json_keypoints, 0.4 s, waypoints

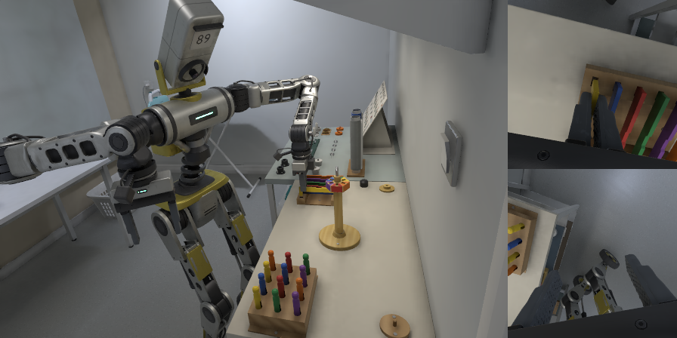R 360 -385 270, 1 -1 -100, -58 -82 0, 74. L 311 231 66, 0 0 -100, -37 93 0, 5. Base. Camera 910 -649 628, -63 66 -40, 76 64 -13
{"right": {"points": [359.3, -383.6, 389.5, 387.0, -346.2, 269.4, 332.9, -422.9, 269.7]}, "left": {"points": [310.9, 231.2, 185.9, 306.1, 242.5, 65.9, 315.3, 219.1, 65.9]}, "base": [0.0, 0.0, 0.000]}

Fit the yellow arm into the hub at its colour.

{"right": {"points": [359.3, -383.6, 389.6, 386.9, -346.2, 269.4, 332.9, -422.9, 269.7]}, "left": {"points": [395.4, 194.0, 303.4, 390.0, 202.5, 183.4, 401.5, 186.2, 183.4]}}
